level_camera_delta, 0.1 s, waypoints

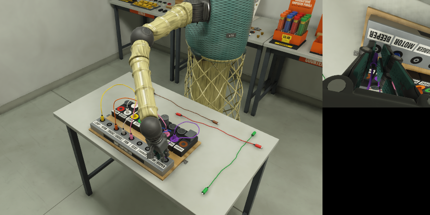R -3 931 870, 20 95 25, -76 -1 65, 14. Base. Camera 1034, -1 60 80, 100 1 0

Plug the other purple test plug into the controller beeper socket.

R500499501500500500486
